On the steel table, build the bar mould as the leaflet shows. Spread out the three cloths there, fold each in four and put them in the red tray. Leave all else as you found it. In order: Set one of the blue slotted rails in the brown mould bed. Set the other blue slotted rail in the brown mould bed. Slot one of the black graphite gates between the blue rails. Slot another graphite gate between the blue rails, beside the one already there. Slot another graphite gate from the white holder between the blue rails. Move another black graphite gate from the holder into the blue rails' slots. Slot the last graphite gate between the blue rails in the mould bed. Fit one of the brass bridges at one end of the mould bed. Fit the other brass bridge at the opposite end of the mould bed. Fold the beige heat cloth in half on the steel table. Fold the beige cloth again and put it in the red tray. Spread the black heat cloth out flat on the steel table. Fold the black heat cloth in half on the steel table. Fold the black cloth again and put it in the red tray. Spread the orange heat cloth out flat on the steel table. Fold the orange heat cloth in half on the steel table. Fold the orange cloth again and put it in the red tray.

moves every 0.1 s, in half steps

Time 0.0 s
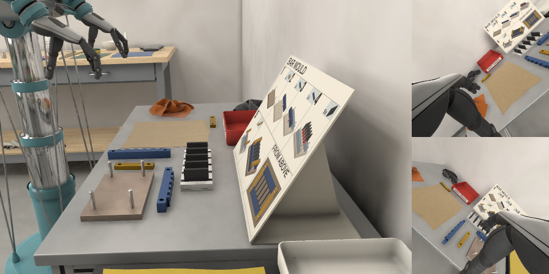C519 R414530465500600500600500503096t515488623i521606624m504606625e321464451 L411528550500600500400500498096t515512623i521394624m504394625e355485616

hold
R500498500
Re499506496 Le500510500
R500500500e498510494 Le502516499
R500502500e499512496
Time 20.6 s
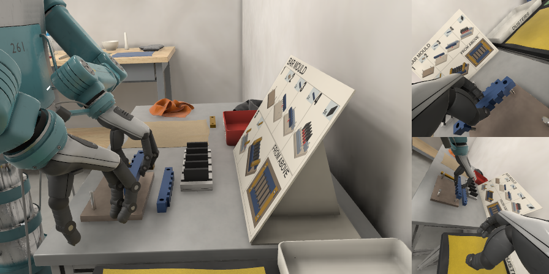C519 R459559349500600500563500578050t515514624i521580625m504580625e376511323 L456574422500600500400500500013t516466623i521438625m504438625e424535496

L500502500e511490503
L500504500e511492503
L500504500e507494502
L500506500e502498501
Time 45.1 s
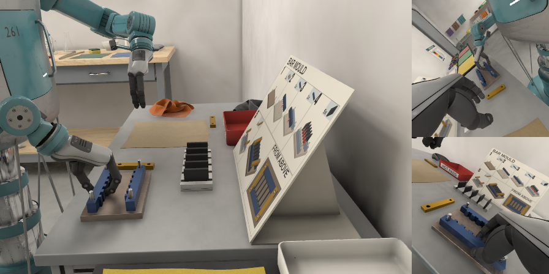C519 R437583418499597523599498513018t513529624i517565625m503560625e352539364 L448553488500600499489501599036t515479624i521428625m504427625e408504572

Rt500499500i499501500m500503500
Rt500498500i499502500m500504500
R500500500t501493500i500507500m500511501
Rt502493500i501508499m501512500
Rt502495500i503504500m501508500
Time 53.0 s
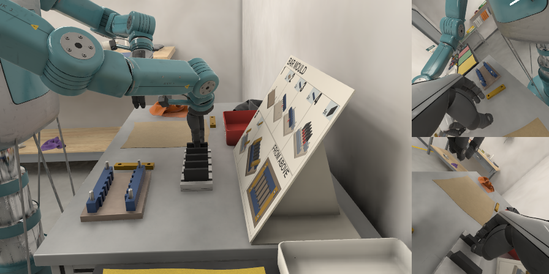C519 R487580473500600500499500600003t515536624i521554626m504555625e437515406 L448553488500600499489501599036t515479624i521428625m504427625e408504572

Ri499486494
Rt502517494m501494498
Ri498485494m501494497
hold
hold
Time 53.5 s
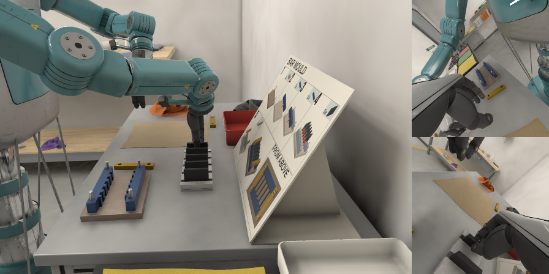C519 R487580473500600500499500600003t515537624i520554626m504555625e437515406 L448553488500600499489501599036t515479624i521428625m504427625e408504572

hold
hold
R502496499
R502492499
R500486500e509492487
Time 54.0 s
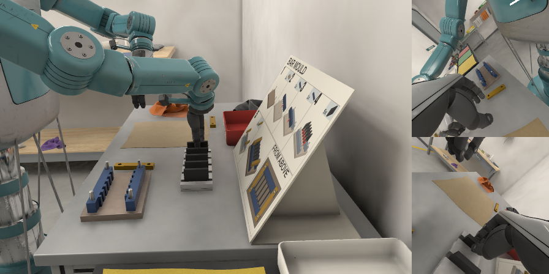C519 R487579473500600500499500600003t515536624i520554626m504555625e437515406 L448553488500600499489501599036t515479624i521428625m504427625e408504572

R499480498e511490480
R499472498e513486478
R498464501e514484475
R494458500500498500500e514484474
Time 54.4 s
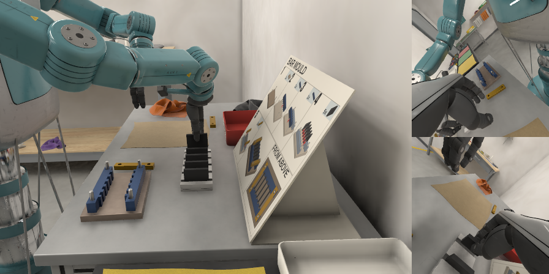C519 R487572473500600500498500600003t515536624i520554626m504555625e440512401 L448553488500600499489501599036t515479624i521428625m504427625e408504572

R493454496
R487456489
R484462478
R475476461
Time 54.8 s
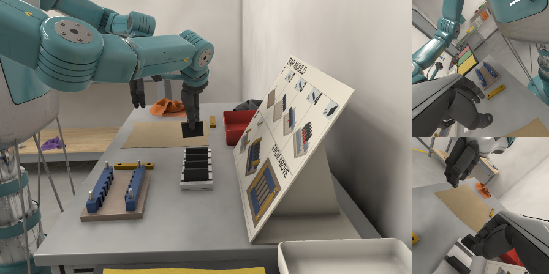C519 R484565471500600500498500600003t515536624i520554626m504555625e441510393 L448553488500600499489501599036t515479624i521428625m504427625e408504572

R467488449
R462496438500498500500
R461498434
R459500432
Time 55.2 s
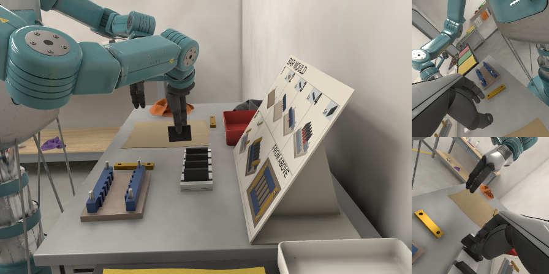C519 R476563457501600500497500600003t515536624i520554626m504555625e438513377 L448553488500600499489501599036t515479624i521428625m504427625e408504572

R459500432501498502500
R459500432
R459500434
R461500434
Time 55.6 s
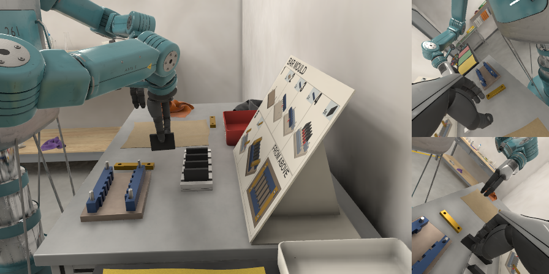C519 R467563443501600500496500600003t515536624i520554626m504555625e431514362 L448553488500600499489501599036t515479624i521428625m504427625e408504572

R461502432498498501500
R459502432
R459500432501498502500
R461500434501498502500
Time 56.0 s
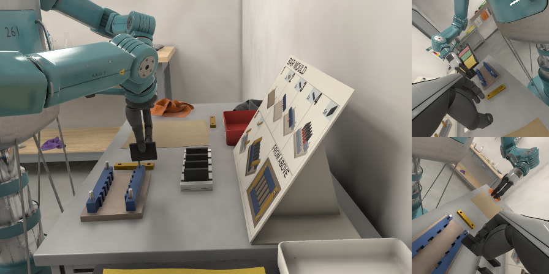C519 R458563428501600500495500600003t515536624i520554626m504555625e422513348 L448553488500600499489501599036t515479624i521428625m504427625e408504572

R461500434
R462502438500498500500
R466504443
R471510456t501518493m500496498
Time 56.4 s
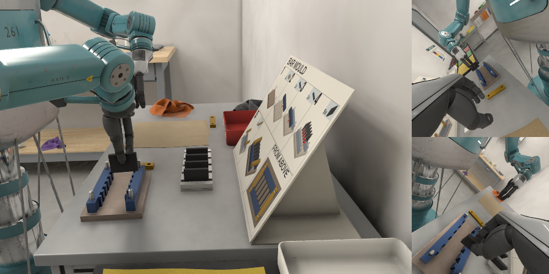C519 R451563415501600500494500600003t515536624i520554626m504555625e412509337 L448553488500600499489501599036t515479624i521428625m504427625e408504572

R479514468
R486520479
R491522488
R492522492
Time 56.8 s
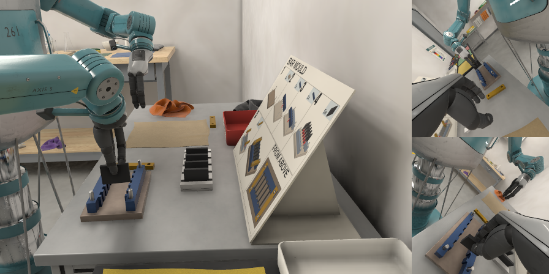C519 R448568412501600500494500600003t514537624i520554626m504556625e408508333 L448553488500600499489501599036t515479624i521428625m504427625e408504572

R494520493
R496514495
R497508497
R499504498
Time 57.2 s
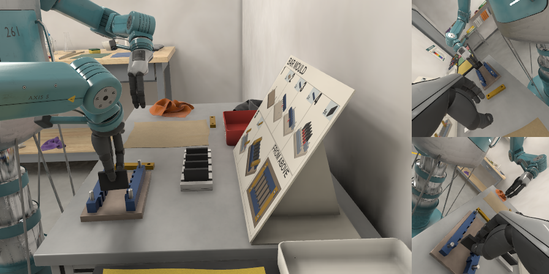C519 R447570410501600500494500600003t514537624i520554626m504556625e407508333 L448553488500600499489501599036t515479624i521428625m504427625e408504572

hold
hold
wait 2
R498500501501500502500
R499502502501502502500
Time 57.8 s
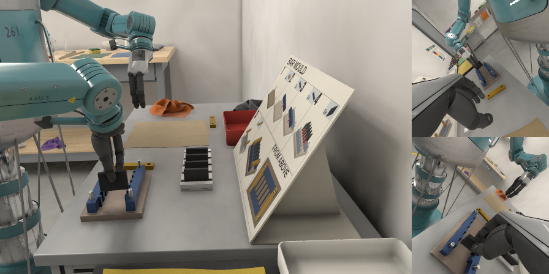C519 R447570411500600500494500600003t514537624i520554626m504556625e407509333 L448553488500600499489501599036t515479624i521428625m504427625e408504572

R499504502501504502500
R499504502501506504500
R498504501501506504500
R498506501
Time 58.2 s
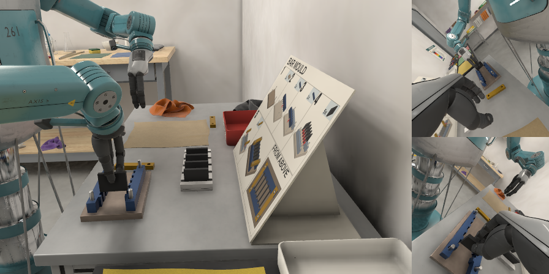C519 R446571411498600501498499600003t514537624i520554626m504556625e406509333 L448553488500600499489501599036t515479624i521428625m504427625e408504572

R498506501t503517494m500494497
R498506501
R500506500
R500506500
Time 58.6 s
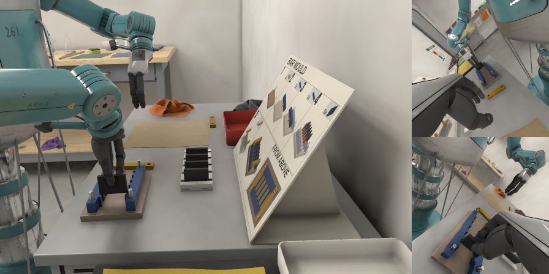C519 R446573411498600501498499600003t515537624i520554626m504555625e406510334 L448553488500600499489501599036t515479624i521428625m504427625e408504572

R500506500
R500508500
R500510500
R500510500
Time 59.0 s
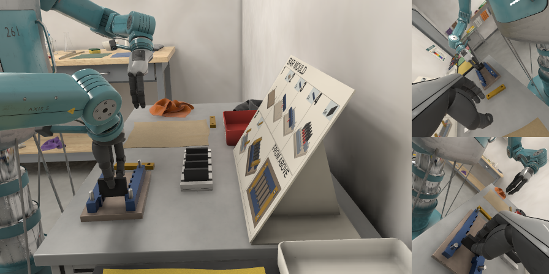C519 R446575411498600501498499600003t515537624i520554626m504555625e406510334 L448553488500600499489501599036t515479624i521428625m504427625e408504572

R500510500
R501510502
R501510502
R500510500
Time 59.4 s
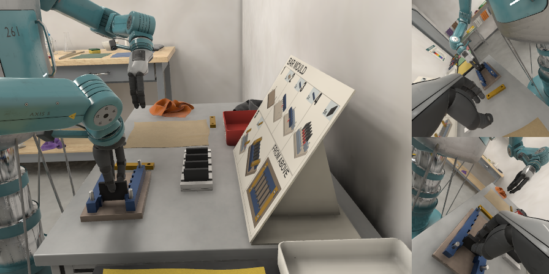C519 R446576411498600501498499600003t515537624i520554626m504555625e406511335 L448553488500600499489501599036t515479624i521428625m504427625e408504572

R500508500
R500506500
hold
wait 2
Rt501509497i500492497m500497499
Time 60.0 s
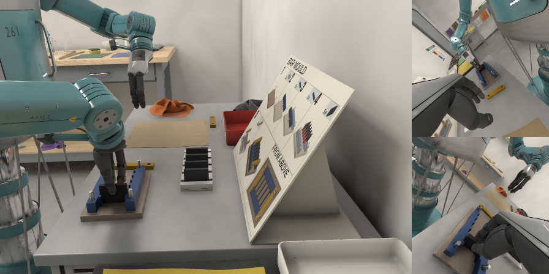C519 R446578411498600501498499600003t515537624i520554626m504555625e406512335 L448553488500600499489501599036t515479624i521428625m504427625e408504572

Rt499500500i500499500m500499500
Rt500499500i500501500m500501500
Rt500499500i500502500m500502500
Rt500499500i500502500m500503500
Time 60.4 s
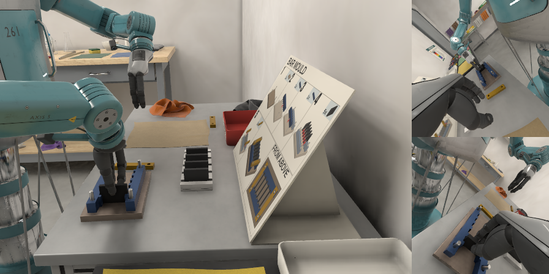C519 R446578411498600501498499600006t514534625i520556627m503557625e406512335 L448553488500600499489501599036t515479624i521428625m504427625e408504572

Rt500498500i499503500m500503500
Rt500496500i499503500m500503500
Rt501497500i500503500
Rt501500500i501504499
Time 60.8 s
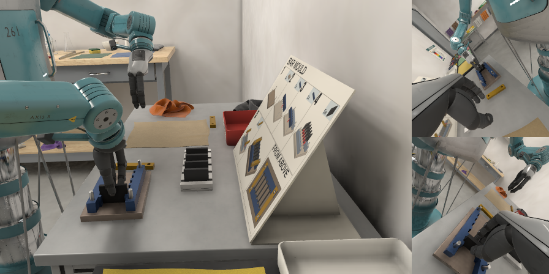C519 R446578411498600501498499600013t514531624i519559626m503560625e406512335 L448553488500600499489501599036t515479624i521428625m504427625e408504572

hold
Ri501501499
Rm501501500
hold
hold
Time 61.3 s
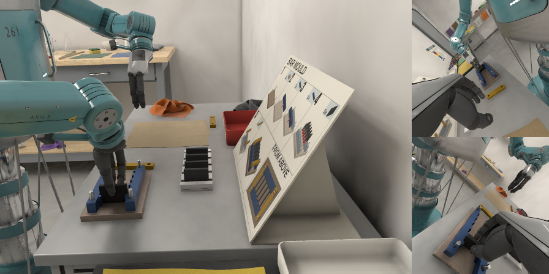C519 R446578411498600501498499600013t515533624i521561625m504561625e406512335 L448553488500600499489501599036t515479624i521428625m504427625e408504572

R500496500
R500488500
R502478501
R503470503
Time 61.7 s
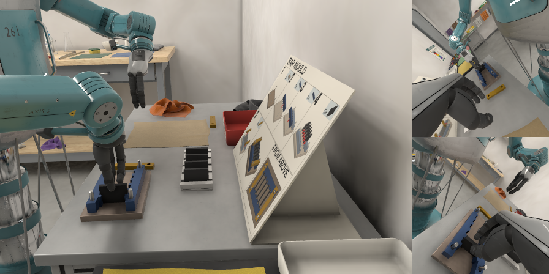C519 R446575411498600501498499600013t515533624i521561625m504561625e406511334 L448553488500600499489501599036t515479624i521428625m504427625e408504572

R509466510
R518468522
R531476539500502500500
R542482555
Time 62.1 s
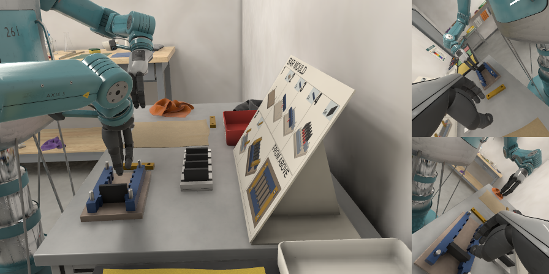C519 R451569417498600501499499600013t515533625i521561625m504561625e410511337 L448553488500600499489501599036t515479624i521428625m504427625e408504572

R549486565
R554490568499502498500
R554492570
R554494570499502498500
